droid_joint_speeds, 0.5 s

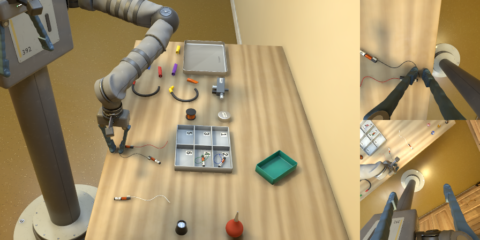R joints 129 52 -83 119 -103 141 -160, 330 -220 457, 0 0 -100, 1 -100 0, 124. L joints 82 16 -106 108 -130 89 1, 399 -11 13, 0 0 -100, -93 -37 0, 13. Camera 1040 -730 944, -37 67 -64, 86 50 3

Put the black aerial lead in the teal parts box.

[0.00, 0.00, 0.00, 0.00, 0.00, 0.00, 0.00, 0.00, 0.04, 0.01, 0.02, 0.02, 0.03, 0.03, -0.02, 1.00]
